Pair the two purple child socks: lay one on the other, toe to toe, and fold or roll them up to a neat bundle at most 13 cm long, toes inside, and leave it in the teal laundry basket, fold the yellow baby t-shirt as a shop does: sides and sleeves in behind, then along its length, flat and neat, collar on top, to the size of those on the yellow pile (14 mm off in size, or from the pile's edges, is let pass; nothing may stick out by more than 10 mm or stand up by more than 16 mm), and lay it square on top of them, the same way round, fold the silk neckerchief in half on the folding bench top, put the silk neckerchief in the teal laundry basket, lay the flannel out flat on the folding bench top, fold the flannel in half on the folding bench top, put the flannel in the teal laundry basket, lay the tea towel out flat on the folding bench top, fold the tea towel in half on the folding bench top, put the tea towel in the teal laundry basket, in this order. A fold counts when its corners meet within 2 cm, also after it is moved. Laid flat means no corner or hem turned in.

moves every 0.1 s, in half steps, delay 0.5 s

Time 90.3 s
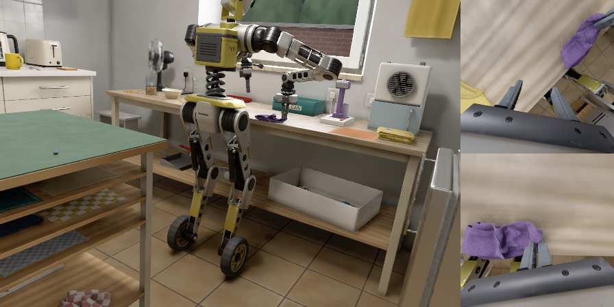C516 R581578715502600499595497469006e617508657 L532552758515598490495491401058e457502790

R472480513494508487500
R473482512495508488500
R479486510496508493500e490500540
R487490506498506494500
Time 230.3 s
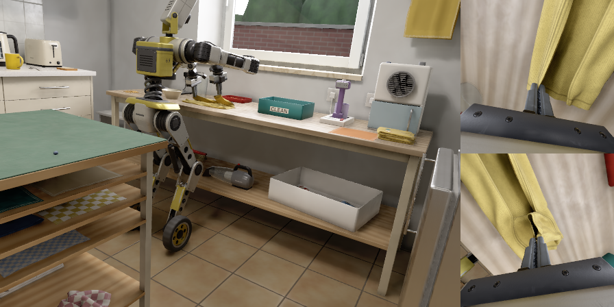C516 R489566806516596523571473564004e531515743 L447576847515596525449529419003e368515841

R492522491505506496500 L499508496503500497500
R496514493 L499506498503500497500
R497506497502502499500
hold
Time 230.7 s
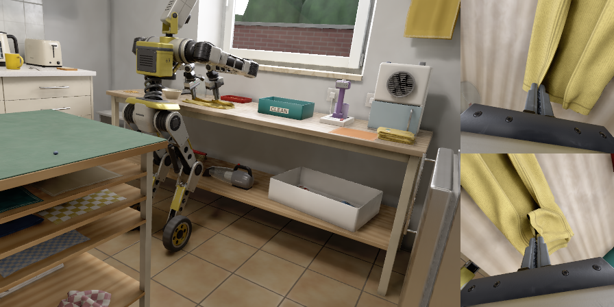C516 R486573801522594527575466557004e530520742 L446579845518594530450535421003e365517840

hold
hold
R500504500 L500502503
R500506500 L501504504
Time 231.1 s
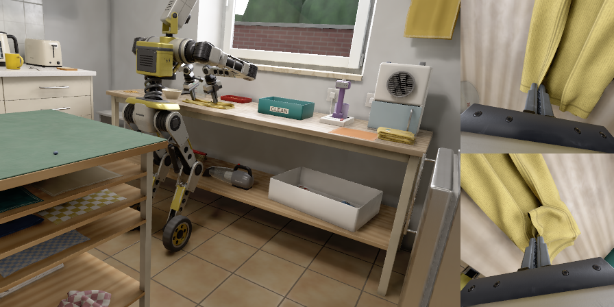C516 R485577800525592529576463553004e529523742 L446581845520593532451538421003e364518840

R499508498 L501506504
R497506500500500500504 L501506504501500502504
R497504500498500501500e498496504 L500502503498500501500
R497500497498500501507e500494503 L500500500498500501509
R497498497497500503500e501494502 L499498498497500503500
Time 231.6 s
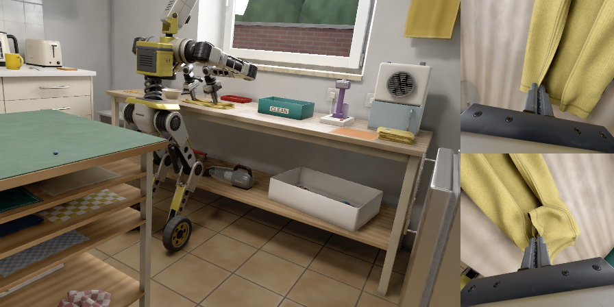C516 R485577800525592529576463553004e529523742 L446581845520593531451537421003e364518840

R497498497494500505506 L499498496495500504505
R496496498494500505500 L496496495493500504500
R496496495494500505500 L498494494493500504500
R495492494494498508500 L498490494491500505500
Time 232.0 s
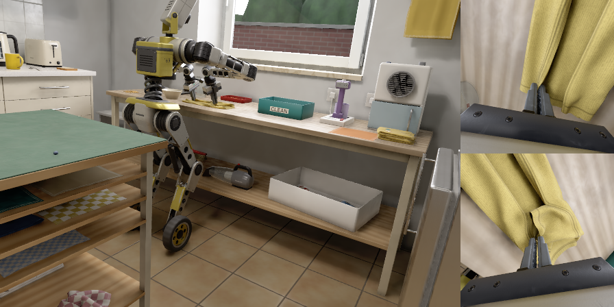C516 R484578800525593528576463553012e529523743 L446582846520593531450537421012e365518840

R495488494492496509500 L498486494490500506503
R494484492491494511500 L496482495490500506500
R494480492491494511504 L495478494490500506500e508482504
R495476494492494509500 L496474493490500506500e508482504
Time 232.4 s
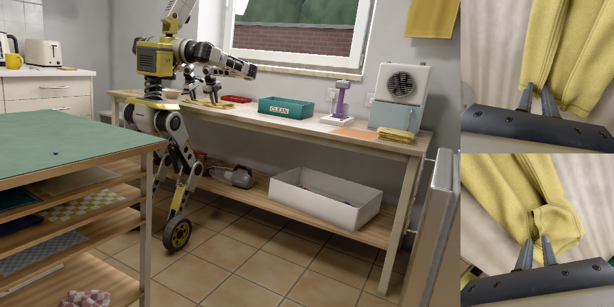C516 R483578799521595524577469555018e529522743 L445581845517595527449531420017e365517840

R496474495491492508505 L496472493490500506507e505482503
R499474498490490506500 L498472491491500505500
R506472500491490505511 L501470492492500506511
R513468502493490504500 L504466489492500506500
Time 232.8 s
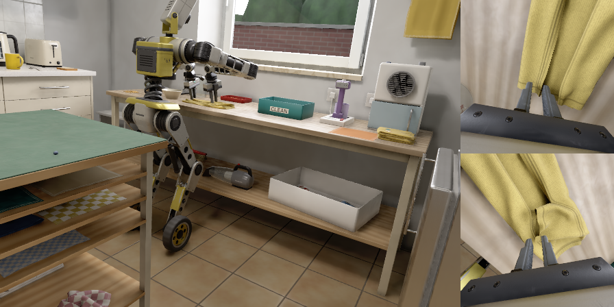C516 R482575798514597519577477559019e530520742 L445578844513597520448524418020e366515841

R515466503494490502514 L507462486493500504514
R518464503493488501500 L508460485493500504500
R524462503491486502516 L511458482494500505515
R528460505493486504500 L514456483494500505500
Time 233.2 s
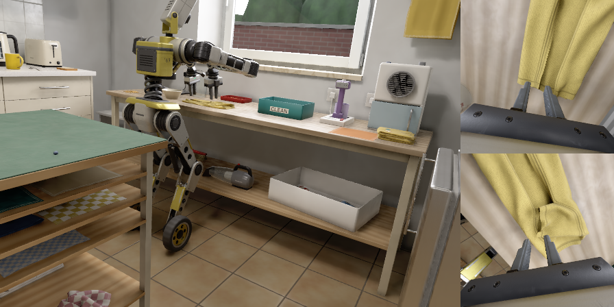C516 R481569797508599513574485565038e531517742 L444572842509599513447516416038e368511841

R528460505493486504515 L516456481494500502516
R528460505494486502500 L516458481494500502500
R528462505494488502514 L514460483495500504513
R527466504496488501500 L514462483495500504500
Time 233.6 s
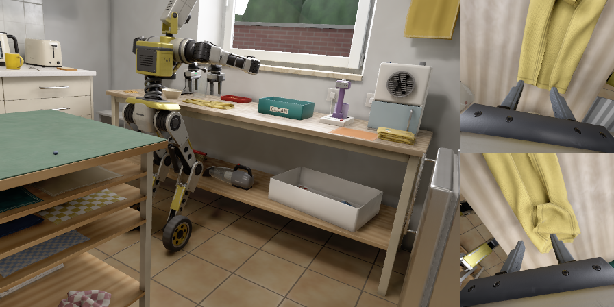C516 R485562797505600508569490572066e533512741 L445563839505600508447509416065e372508842

R524470503496490501509 L514466483495500504510
R520474504497492503500 L512470487
R518478503497492503504 L509476489498500501503
R513484502 L508482494497500500500
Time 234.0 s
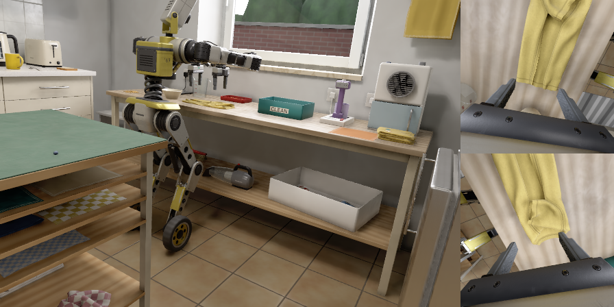C516 R491553798502600504561496579096e534508740 L449554835503600503447504415095e377504842

R508490504500496500500 L506488495
R504496502
hold
hold
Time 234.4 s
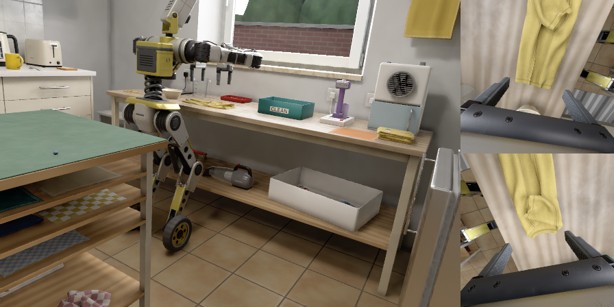C516 R496547799500600501555499583110e534505739 L451547832500600501447501415110e381501842

hold
R502502493500510500495 L512506495500504500494
R505506485503520500489 L524514488499510498486
R509508477506526500500 L534518482500514497500e530500495
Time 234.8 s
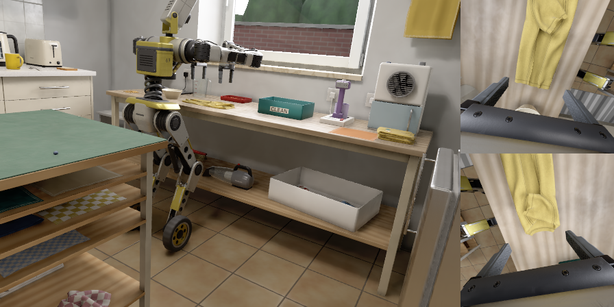C516 R498545800500600500553500585110e534505739 L452545831500600500447500415110e382501842

R511508475507528502492 L540520479502516496477
R511508473507532502500 L544522478502518496500
R512510471505536503492 L546528477500520497469
R514510470507536505500e514502451 L546528477500520497500
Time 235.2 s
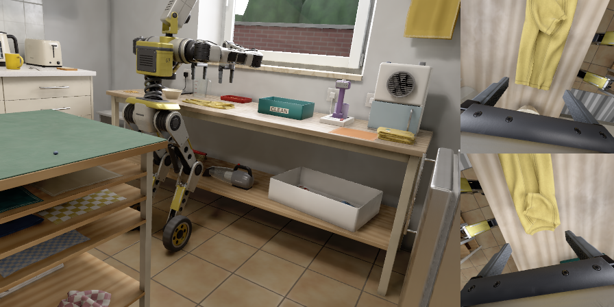C516 R498545798500600501559499581099e535505737 L455546829501600500444500417110e384501841

R513510468507536505492e513500450 L546528477502518496491
R513510468507536505500 L543528477502518496500
R514510470507536505491 L542528478502518496493
R514508470507536505500 L540530479502516496500
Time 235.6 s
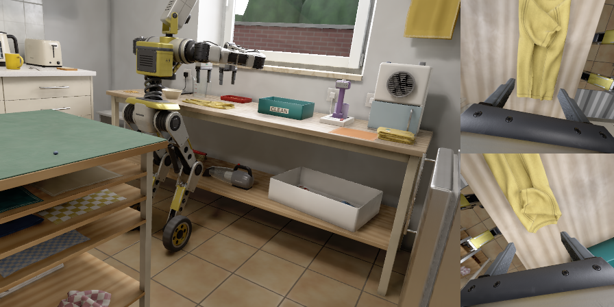C516 R501547792499600506576496565083e538507729 L464551825503600500433502426077e392503840

R511510470506536508492 L537530482502516496494
R511510470506536508500 L535530483500516497500
R513510468506538508492 L533530483500514497496
R513510468506538508500 L527530485500512497500
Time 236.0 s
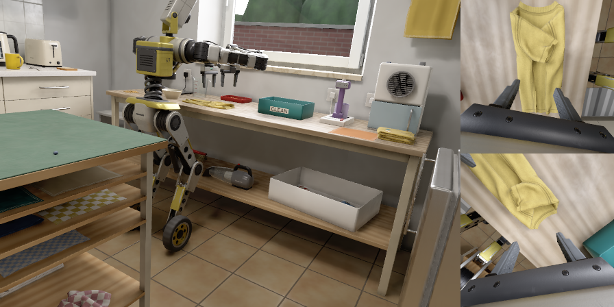C516 R503549785498599512591496541066e541508718 L473557820505600500424504436061e401506837

R514510470506536508493 L522530489503510497500
R512510471506532508500 L515532493502508499500
R511508473505530509495 L507532496500506500500
R509506477505528509500 L505532496500506500500
